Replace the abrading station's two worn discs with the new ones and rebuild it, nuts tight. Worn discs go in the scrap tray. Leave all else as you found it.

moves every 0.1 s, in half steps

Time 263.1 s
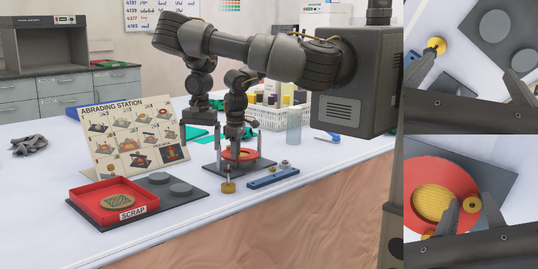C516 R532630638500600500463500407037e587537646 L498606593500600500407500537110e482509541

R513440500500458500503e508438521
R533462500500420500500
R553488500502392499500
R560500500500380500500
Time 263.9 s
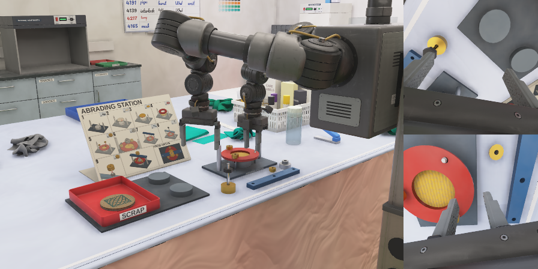C516 R549622638500600500582500442040e597519658 L498605593500600500407500537110e482508541

R562506499500380500500
R560502500499380498500
R560506500499378498500e527484522
R553510500500380500500e524500522
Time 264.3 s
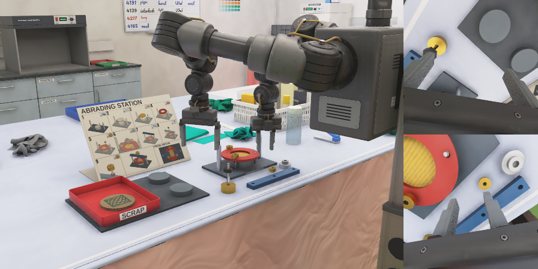C516 R561623638500600500597500522040e602514662 L498605593500600500407500537110e482509540

R542530499500406500500e521530524
R527558500500448500500e519572526
R516562501e514578519
R507538502e508546511
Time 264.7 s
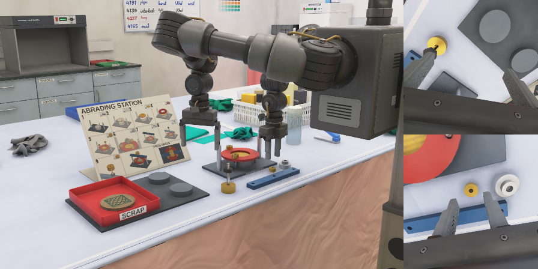C516 R568633637500600500579500562040e606525667 L498606593500600500407500537110e482509541

R500510500e502514503
hold
hold
hold
